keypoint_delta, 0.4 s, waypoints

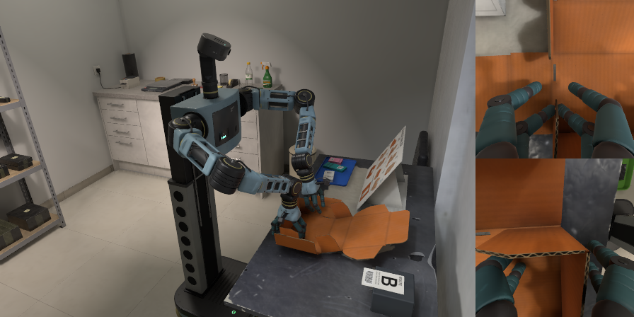R 141 836 1110, -3 100 2, -88 -4 48, 92, tips 18 -54 131, 19 54 131, -19 54 132, -19 -54 131. L 282 814 1247, 28 95 -15, -46 0 -89, 37, tips 18 27 131, 19 -26 131, -19 -5 128, -19 9 130. Base. Camera 856, -3 41 91, 100 7 0

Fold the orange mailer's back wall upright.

R502415495471498516530502484t500520500i500482500m500484500r500518500 L501503499498499497502499505t500500500i500500500m500512494r500484492 B500500500
